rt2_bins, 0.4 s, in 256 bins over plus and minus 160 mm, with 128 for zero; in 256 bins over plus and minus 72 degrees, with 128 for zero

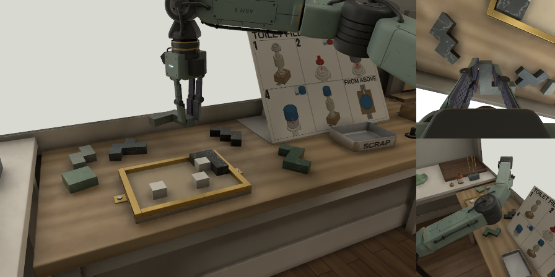R 797 262 84, 0 0 -100, -37 93 0, 26. Base. Camera 94 480 344, 85 -33 -41, -36 -93 0

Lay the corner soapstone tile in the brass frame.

0 100 152 137 128 128 184 222 128 128 128
